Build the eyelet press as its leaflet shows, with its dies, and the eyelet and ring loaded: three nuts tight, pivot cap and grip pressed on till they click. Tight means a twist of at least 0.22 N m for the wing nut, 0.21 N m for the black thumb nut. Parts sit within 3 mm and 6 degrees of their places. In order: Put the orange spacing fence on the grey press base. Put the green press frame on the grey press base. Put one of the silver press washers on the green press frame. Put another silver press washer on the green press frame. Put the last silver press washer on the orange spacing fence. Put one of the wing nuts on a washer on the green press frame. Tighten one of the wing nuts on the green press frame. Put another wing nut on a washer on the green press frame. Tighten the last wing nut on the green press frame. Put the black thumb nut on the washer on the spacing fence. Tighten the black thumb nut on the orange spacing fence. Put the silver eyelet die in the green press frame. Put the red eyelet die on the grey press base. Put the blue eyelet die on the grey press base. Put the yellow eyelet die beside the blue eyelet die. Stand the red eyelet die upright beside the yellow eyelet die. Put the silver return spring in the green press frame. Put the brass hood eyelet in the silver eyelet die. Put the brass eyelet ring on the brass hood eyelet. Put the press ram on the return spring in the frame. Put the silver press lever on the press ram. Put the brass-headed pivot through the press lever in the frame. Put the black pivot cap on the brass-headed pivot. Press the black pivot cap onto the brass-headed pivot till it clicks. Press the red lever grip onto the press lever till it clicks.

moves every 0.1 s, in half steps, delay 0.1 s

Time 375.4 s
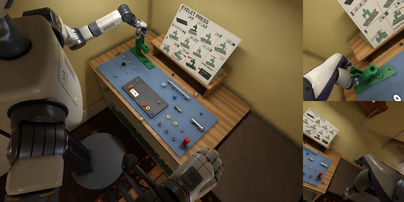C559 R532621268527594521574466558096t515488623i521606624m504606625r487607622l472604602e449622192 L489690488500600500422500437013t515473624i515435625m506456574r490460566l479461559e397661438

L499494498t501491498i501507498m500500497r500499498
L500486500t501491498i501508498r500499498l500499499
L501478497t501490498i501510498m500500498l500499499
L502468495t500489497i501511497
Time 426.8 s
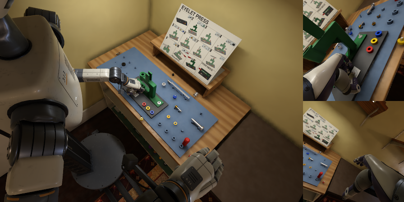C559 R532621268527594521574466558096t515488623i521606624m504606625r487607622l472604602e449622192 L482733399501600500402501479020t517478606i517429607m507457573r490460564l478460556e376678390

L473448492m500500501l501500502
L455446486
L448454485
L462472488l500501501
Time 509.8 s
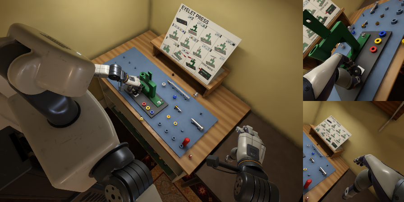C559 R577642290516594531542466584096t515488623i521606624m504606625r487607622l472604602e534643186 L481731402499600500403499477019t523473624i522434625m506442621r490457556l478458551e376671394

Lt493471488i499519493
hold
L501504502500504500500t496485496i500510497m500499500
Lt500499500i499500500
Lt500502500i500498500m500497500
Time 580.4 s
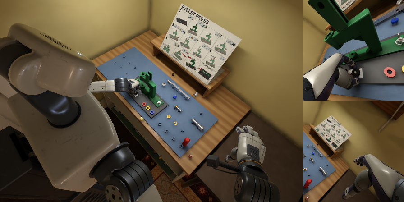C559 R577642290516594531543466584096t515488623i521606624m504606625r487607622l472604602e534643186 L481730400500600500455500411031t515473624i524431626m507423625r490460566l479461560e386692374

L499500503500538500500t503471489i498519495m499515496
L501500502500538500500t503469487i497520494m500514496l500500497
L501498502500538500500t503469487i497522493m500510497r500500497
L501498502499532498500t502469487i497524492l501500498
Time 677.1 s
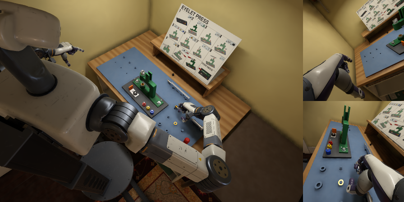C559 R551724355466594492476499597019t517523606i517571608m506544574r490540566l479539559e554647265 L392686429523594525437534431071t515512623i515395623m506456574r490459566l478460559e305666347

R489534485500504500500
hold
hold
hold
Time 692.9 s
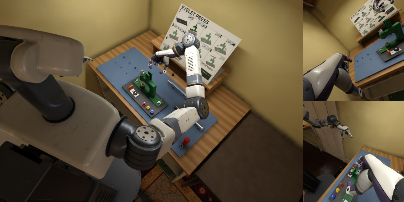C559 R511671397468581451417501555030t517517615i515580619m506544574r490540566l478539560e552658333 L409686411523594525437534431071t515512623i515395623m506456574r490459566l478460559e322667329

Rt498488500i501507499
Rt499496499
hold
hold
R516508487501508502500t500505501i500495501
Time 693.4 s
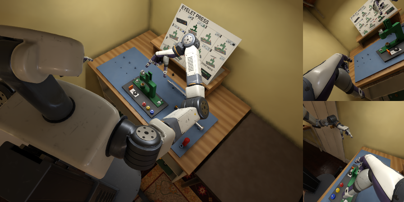C559 R511671397468581451417501555070t516489623i515605624m506544574r490540566l478539560e552658333 L409686411523594525437534431071t515512623i515395623m506456574r490459566l478460559e322667329

R536518472504518505500t500511501i500489501
R563530449507532510500t500511501i500487501
R579538436510544513500t500512500i500487500
R589544428513556516500t499511500i499487500
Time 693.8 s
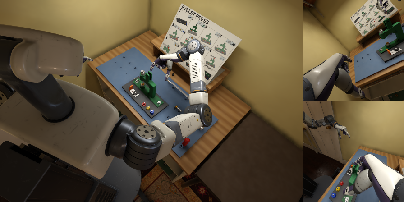C559 R515674394463581455421498562059t516496625i515597625m506544574r490540566l478539560e557663323 L409686411523594525437534431071t515512623i515395623m506456574r490459566l478460559e322667329

R589546423515564515500t499512500i499487500
R583544425516568513500t500512500i500487500
R580542427515568511500t500511500i500495500
R577542430515566509500t500503500e499488320
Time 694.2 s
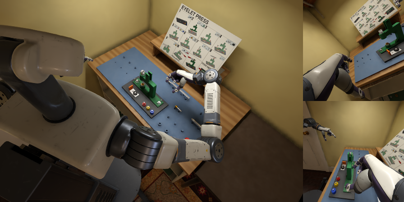C559 R534683379440579486457483589034t515512625i515578625m506544574r490540566l478539560e565671288 L410686411523594525437534431071t515512623i515395623m506456574r490459566l478460559e322667329

R573542432511564506500t500502500i500495500m500500499r500500499l501500499e489474337
R572544435508562503500t500502500i500497500m500500501r500500501l501500500e471482356
R571546433503562503500i500497500m499500500r500501500e450498373
R576550429499562503500t500500499m500500501r500500501
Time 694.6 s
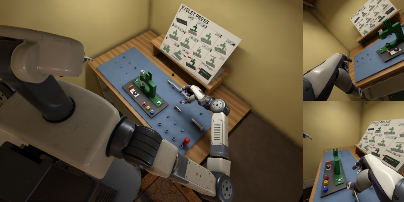C559 R547689369438576517495474596027t515516625i515574625m507544573r490540565l479539559e563668255 L410686411523594525437534431071t515512623i515395623m506456574r490459566l478460559e322667329

R581554424493562503500t500502500i500501500
R587558424486560504500t500501500
R586558426483554507500
R587562428480548509500
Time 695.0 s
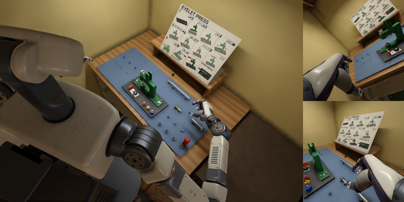C559 R565700354450576542540477589025t515519624i515574625m507543574r490540566l479539560e553667235 L409686411523594525437534431071t515512623i515395623m506456574r490459566l478460559e322667329

R587566428479544513500
R583568434481536512500
R574572440484530513500
R554568459489520509500
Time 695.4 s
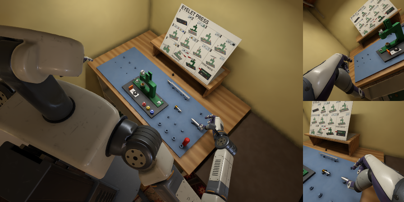C559 R583712341458578546566491575025t515519624i515574625m507543574r490540566l479539560e549665228 L409686411523594525437534431071t515512623i515395623m506456574r490459566l478460559e322667329

R529562481492514508500e503508512
R508540499495508504500e505504511
R501520502
hold
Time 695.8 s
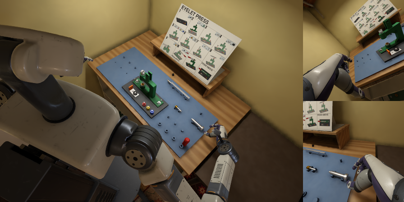C559 R590723336458578546573499568025t515519624i515574625m507543574r490540566l479539560e549666230 L410686411523594525437534431071t515512623i515395623m506456574r490459566l478460559e322666329

hold
hold
hold
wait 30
R492514508
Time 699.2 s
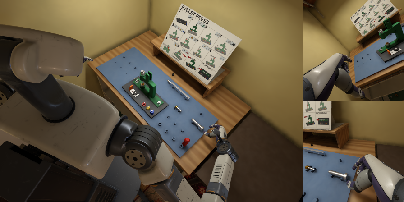C559 R590724336459579546574500567025t515519624i515574625m507543574r490540566l479539560e549667230 L409686411523594525437534431071t515512623i515395623m506456574r490459566l478460559e322666329

R487526514
R482534519
R484532518
R485528515
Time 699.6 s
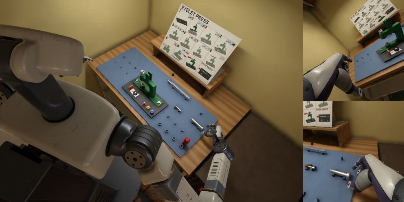C559 R588728338459579546574500567025t515519624i515574625m507543574r490540566l479539560e549669232 L409686411523594525437534431071t515512623i515395623m506456574r490459566l478460559e322666329

R490520513
R494510507
hold
hold
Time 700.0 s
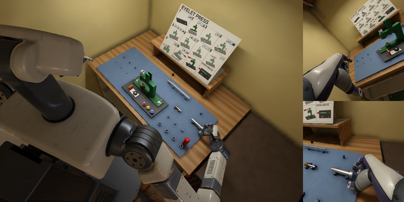C559 R586733340459579546574500567025t515519624i515574625m507543574r490540566l479539560e548672234 L409686411523594525437534431071t515512623i515395623m506456574r490459566l478460559e322666329

hold
R500500500t500505500i500495500
hold
Rt500505500i500495500
Rt500504500i500495500
Rt500504500i500495500
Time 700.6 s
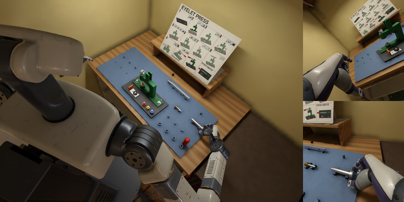C559 R586733340459579546574500567018t515524624i515570625m507543574r490540566l479539560e548672234 L409686411523594525437534431071t515512623i515395623m506456574r490459566l478460559e322666329

Rt500504500i500495500
Rt499500500i500495500
Rt500507498i501492498m500500499r500500499
Rt502522493i504479492m500500497r500500497l500501498
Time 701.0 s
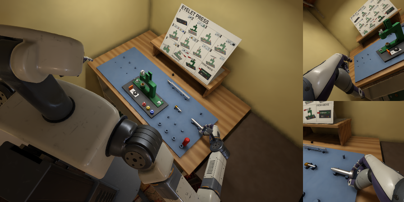C559 R586733340459579546574500567014t515526625i515566626m507543574r490540566l479539560e548672234 L409686411523594525437534431071t515512623i515395623m506456574r490459566l478460559e322666329

Rt504536485i506468484l500500497
R500496500t505538483i507465483m500500497r500500497
R500476500t505538483i506466483m500500497r500500497l501500497
R497450499m500500497r500500497
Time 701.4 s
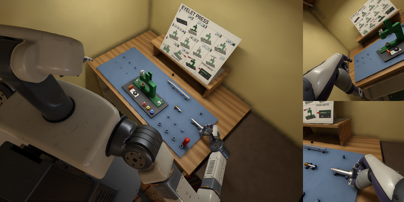C559 R586732340459579546574500567010t515528624i515563625m507544571r490540563l479539557e548672234 L410686411523594525437534431071t515512623i515395623m506456574r490459566l478460559e322666329

R482422503m500500497r500500497l501501498
R458408509m500500497r500500497l500500498
R425412523
R401428538m500500497r500501497l500500498
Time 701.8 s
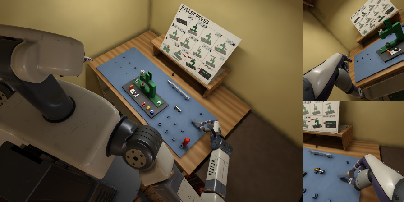C559 R581718341459579546574500567009t515529624i515563625m507544567r490540559l479540554e550665229 L410686411523594525437534431071t515512623i515395623m506456574r490459566l478460559e322666329

R387444550
R383452556m500500497l500501498
R382456559
R384458560500498500500m500501498r499501499l500501499
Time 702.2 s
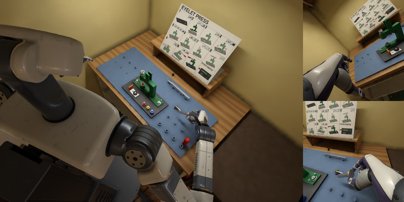C559 R558707351459579546574500567009t515529624i515563625m507544564r490541557l479540552e544671230 L409686411523594525437534431071t515512623i515395623m506456574r490459566l478460559e322666329

R387454566497486499500
R391448570494470496500
R401446575490450491500r500502499l500501500
R411446572487436486500
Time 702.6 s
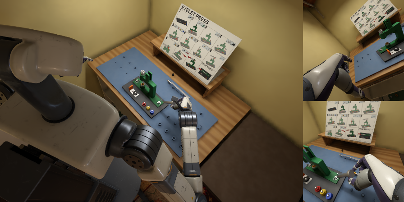C559 R538699362457580541568500573010t515529624i515563625m507545563r490541556l478541551e544681243 L409686411523594525437534431071t515512623i515395623m506456574r490459566l478460559e322666329

R424446567487430479500e582476641
R430446565491430473500e559480649
R435448562494432466500e538482651
R438448559496434460500e521478652
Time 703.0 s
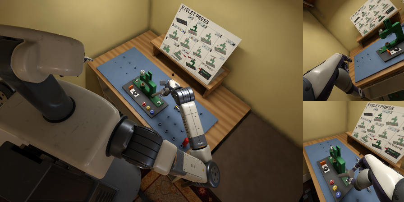C559 R521688375458590511526500597010t515529624i515563625m507545563r490543556l478542551e559678270 L410686411523594525437534431071t515512623i515395623m506456574r490459566l478460559e322667329

R444448557499440452500
R445450554502446449500
R447450553506452443500
R447448553511456439500
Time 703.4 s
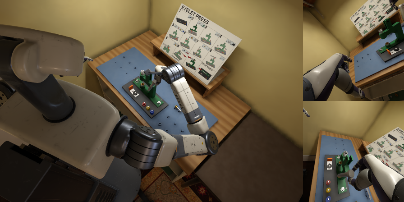C559 R511678386488599500485499599010t515529624i515563625m507545563r490543556l478542551e561673299 L410686411523594525436534431071t515512623i515395623m506456574r490459566l478460559e322667329

R447450553515464437500
R445452556518470436500
R443454559524476433500
R440458564528480434500
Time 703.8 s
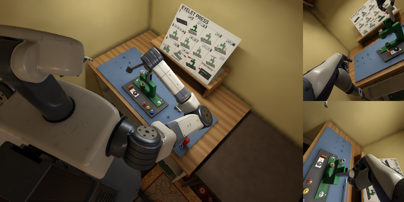C559 R503670395525596510464500593010t516529624i515563625m507545563r490543556l478542551e556664324 L409686411523594525437534431071t515512623i515395623m506456574r490459566l478460559e322667329

R442474568529488440500
R448494568528492449500
R469520550521496463500
R489534524513496479500
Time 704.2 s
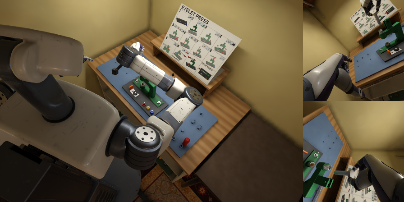C559 R493664409559575530455500589010t516529624i515563625m507545563r490543556l478542551e545655341 L409686411523594525437534431071t515512623i515395623m506456574r490459566l478460559e322667329

R502528506
R504512498502500499500t503535484
hold
hold
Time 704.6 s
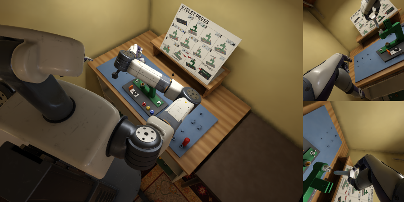C559 R492668413566567535454499589010t516529624i515563625m507545563r490543556l478542551e544656341 L410686411523594525437534431071t515512623i515395623m506456574r490459566l478460559e322667329

hold
R500500500
hold
hold
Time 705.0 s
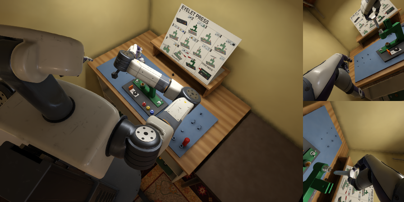C559 R492668413566567535454499589010t516529624i515563625m507545563r490543556l478542551e543657341 L409686411523594525437534431071t515512623i515395623m506456574r490459566l478460559e322667329

hold
hold
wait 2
R503496501497500508500
R505494502494500516500
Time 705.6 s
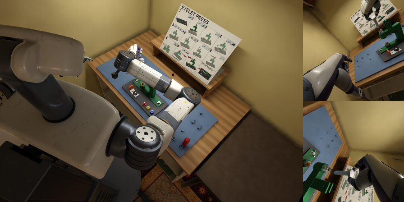C559 R492668413565567535454499589010t516529624i515563625m507545563r490543556l478542551e544657341 L409686411523594525437534431071t515512623i515395623m506456574r490459566l478460559e322667329

R508494503490500522500
R509496501490500522500
R507494501490500522500
R507494501490500522500
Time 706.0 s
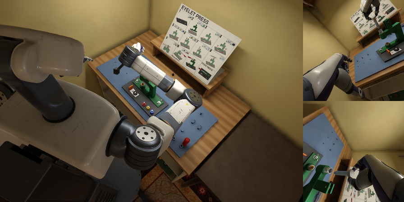C559 R493668413555578530454499589010t516529624i515563625m507545563r490543556l478542551e545657340 L410686411523594525437534431071t515512623i515395623m506456574r490459566l478460559e322667329

R507494501490500522500
R508496503491500519500
R505496502495500513500t502535484i507465482
hold
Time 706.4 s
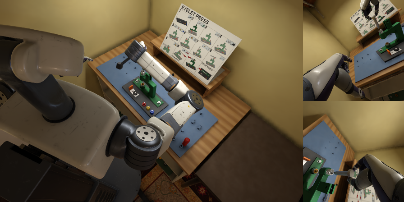C559 R494667413544586524454499589010t516529624i515563625m507545563r490543556l478542551e546658338 L409686411523594525437534431071t515512623i515395623m506456574r490459566l478460559e322667329

hold
hold
hold
hold
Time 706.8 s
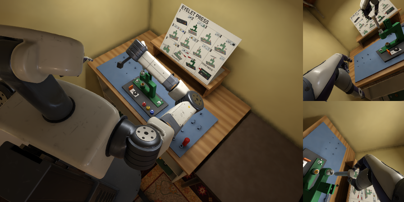C559 R494667413543587524454498589010t515529624i515563625m507545563r490543556l478542551e547658338 L409686411523594525437534431071t515512623i515395623m506456574r490459566l478460559e322667329

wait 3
R500500500499500507500
R500500500499500513500
R500500500498502512500
hold
